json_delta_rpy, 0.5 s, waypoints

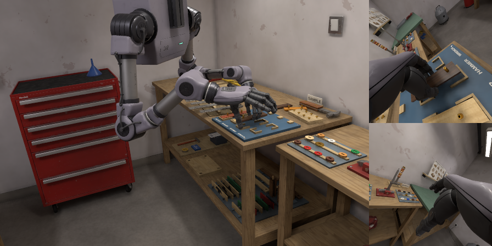R 494 -250 276, 53 18 -83, 82 13 56, 96, tips 15 -12 123, 26 105 124, 5 106 125, -16 106 122, -40 102 103. L 323 286 64, 1 2 -100, -77 64 0, 32, tips 15 -23 124, 23 -70 125, 5 -70 125, -12 -42 56, -28 -40 51. Base. Camera 731 -1093 606, -47 81 -36, 88 47 -8

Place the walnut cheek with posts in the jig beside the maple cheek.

{"right": {"position": {"x": 0.1, "y": 0.1, "z": 0.1}}, "left": {"position": {"x": -1.6, "y": -0.9, "z": -28.4}, "rotation": {"roll": 1.7, "pitch": -1.8, "yaw": -0.1}, "grip": 0.18, "thumb": {"thumb_x": 2.0, "thumb_y": -10.0, "thumb_z": -2.0}, "index": {"index_x": 0.0, "index_y": 5.2, "index_z": -1.2}, "middle": {"middle_x": 0.0, "middle_y": 5.0, "middle_z": -2.0}, "ring": {"ring_x": 0.0, "ring_y": -1.0, "ring_z": 0.0}, "little": {"little_x": 0.2, "little_y": -0.1, "little_z": -0.1}}, "base": {"forward": -0.1, "left": 0.2, "turn_left": 0.0}}
